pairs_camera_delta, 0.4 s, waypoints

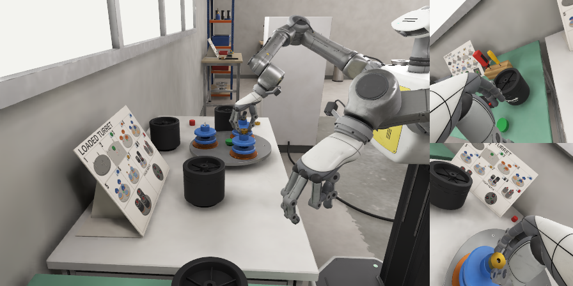R 116 -57 1233, 0 93 37, -99 5 -11, 24, tips 15 30 134, 26 70 135, 6 69 134, -11 44 70. L 179 121 584, 0 93 38, 87 -19 45, 71, tips 12 -8 134, 26 -94 135, 7 -94 136, -11 -44 71. Base. Camera 568, 0 -93 -38

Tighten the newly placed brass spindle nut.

R: position x=-1 y=+0 z=-2 rotation rx=+0.5 ry=+42.5 rz=+17.1 grip=-16 thumb thumb_x=+2 thumb_y=+26 thumb_z=-9 index index_x=-2 index_y=-12 index_z=-4 middle middle_x=+0 middle_y=-8 middle_z=-3 ring ring_x=+0 ring_y=+0 ring_z=-4 | L: position x=+0 y=+0 z=+0 grip=+1 thumb thumb_x=+0 thumb_y=+0 thumb_z=+0 index index_x=+0 index_y=+0 index_z=+0 middle middle_x=+0 middle_y=+0 middle_z=+0 ring ring_x=+0 ring_y=+0 ring_z=-1 | base forward=+0 left=+0 turn_left=+0.0
